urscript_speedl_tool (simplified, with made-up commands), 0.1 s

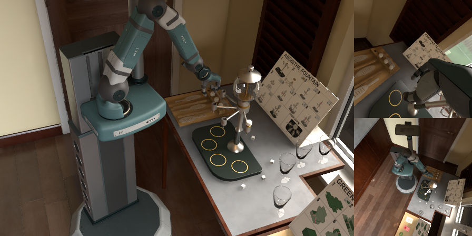R 195 1174 1466, 0 100 0, 87 0 50, 25, tips 15 19 124, 15 75 126, 6 43 74. Base. Camera 1415, 2 67 74, 100 -4 0

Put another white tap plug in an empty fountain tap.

speedl(in_tool([0.101, 0.178, 0.195, 0.01, 0.02, -0.19]), a=5)
rq_move(190)
set_thumb([0.000, 0.000, 0.000])
set_index([0.000, 0.000, 0.000])
set_middle([0.000, 0.000, 0.000])
set_base([0.000, 0.000, 0.00])
